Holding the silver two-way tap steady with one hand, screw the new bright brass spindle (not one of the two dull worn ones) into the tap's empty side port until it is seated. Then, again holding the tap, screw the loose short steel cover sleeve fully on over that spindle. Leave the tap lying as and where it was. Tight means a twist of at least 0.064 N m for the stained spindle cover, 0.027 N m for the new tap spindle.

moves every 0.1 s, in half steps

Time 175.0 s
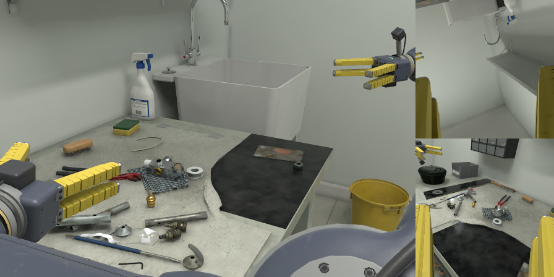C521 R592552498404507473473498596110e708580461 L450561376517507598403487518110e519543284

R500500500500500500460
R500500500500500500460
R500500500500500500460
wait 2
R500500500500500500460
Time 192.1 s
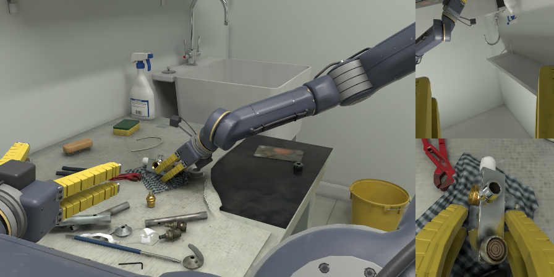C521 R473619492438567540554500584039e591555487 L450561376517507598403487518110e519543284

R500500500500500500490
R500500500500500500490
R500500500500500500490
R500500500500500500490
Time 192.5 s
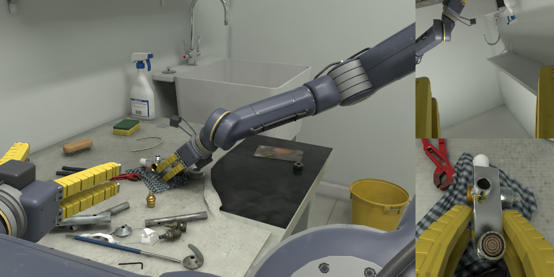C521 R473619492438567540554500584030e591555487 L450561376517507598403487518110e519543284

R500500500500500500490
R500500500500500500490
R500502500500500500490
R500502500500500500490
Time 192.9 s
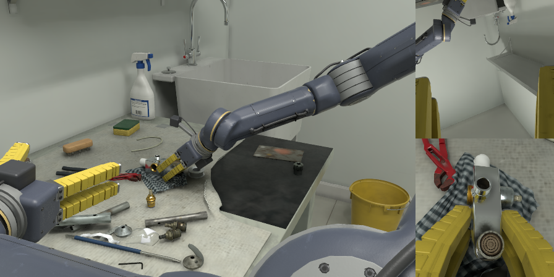C521 R473619492438567540554500584028e591555487 L450561376517507598403487518110e519543284

hold
hold
R500498502
R500496502
R500490500
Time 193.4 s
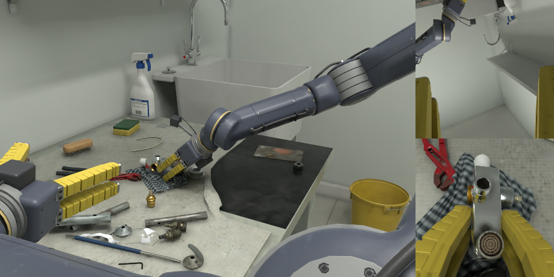C521 R474619492438567540554500584028e591555487 L450561376517507598402487518110e519543284

R500482500
R498478500
R498478500
R499482498
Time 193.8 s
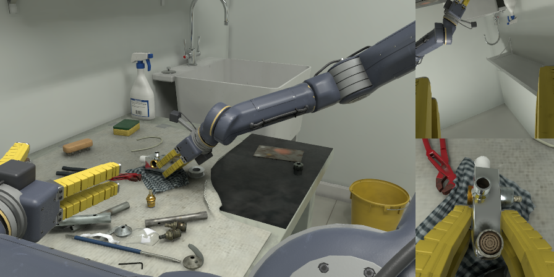C521 R473616492438567540554500584028e591554489 L450561376517507598402487518110e519543284

R500488500
hold
hold
hold
R502490499
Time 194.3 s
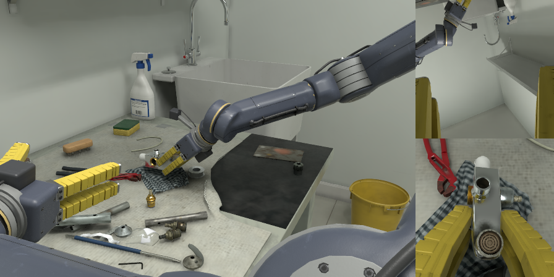C521 R473614492438567540554500584028e591553489 L450561376517507598402487518110e519543284

R502480499
R503466497
R505454495500502502500
R513450489491508502500
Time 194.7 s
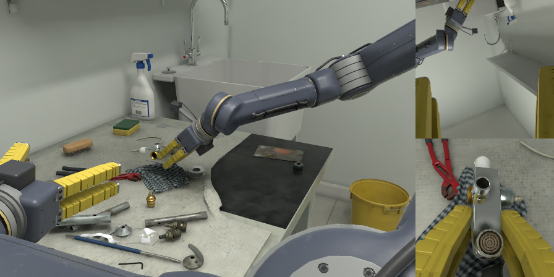C521 R474608491438567540555500584028e592552492 L450561376517507598402487518110e519543284

R519456482481514504500
R528464470466526504500
R536470461454536503500
R539472456450542502500
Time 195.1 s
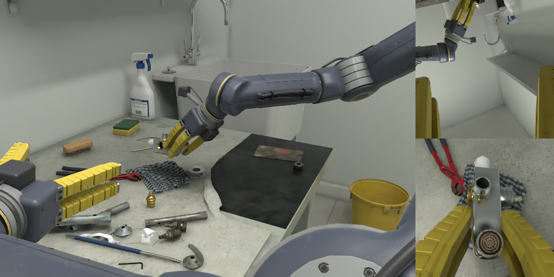C521 R480600485443575534569520570028e596554493 L450561376517507598403487518110e519543284

R542474455451546500500 L502500500500500498460
R542474455451550498500 L510500500497500485460
R542474455451552496500 L522500503495500468460
R542474453454552495500 L542502506493500443500
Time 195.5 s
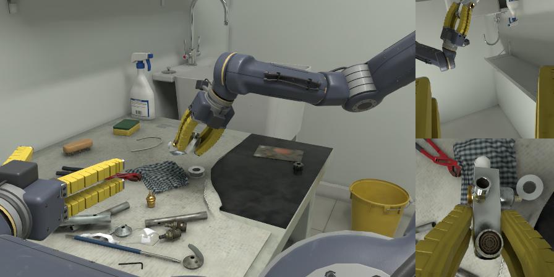C521 R489594476455586522587538529028e597560488 L453561377518507598402499518110e519543283

R542474453456554494500 L558502508491500420500
R542474453459556490500 L568502508488502406461
R542474455460556488500 L570502509487504400500
R542474453462558487500 L571502511486506398500
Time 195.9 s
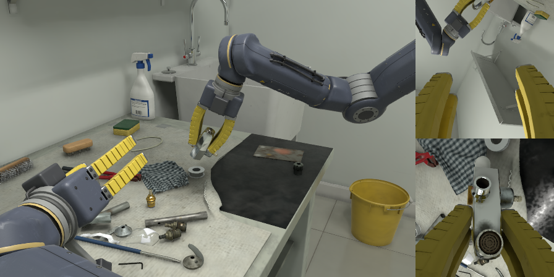C521 R499589466467594509592534480028e596564481 L467562379521502598423562516065e525545274

R542474453465558483500e486502480 L571504511483506399500
R540474452466558479500e484490496 L570502509481508399500
R540474452468558478500e485470527 L572502509481510399500
R540474452471560476500e487450554 L571502511481512399500
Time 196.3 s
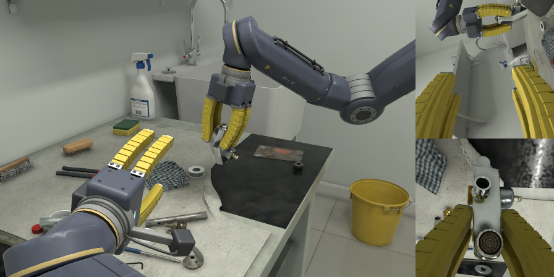C521 R508583456481598496576512436028e594563481 L482562381526496596489599507065e529545267

R544472455473560475500e490444559 L572504509479512400500
R544472455474560471500 L572504509477514402500
R544472453477560470500 L572502509477516402500e498480481
R544472455479560466500 L569502511475518401500
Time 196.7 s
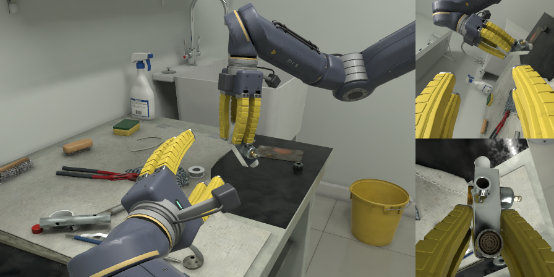C521 R517578446495598483540487409028e592551492 L498563384530490595560579489065e530542262

R544472455482560465500 L570502509475518401500
R542472453482560463500e489454528 L572502509474520403500
R542472455485560461500e490460522 L572502509472522405500
R542472455490558458500e489458522 L569502511470524404500
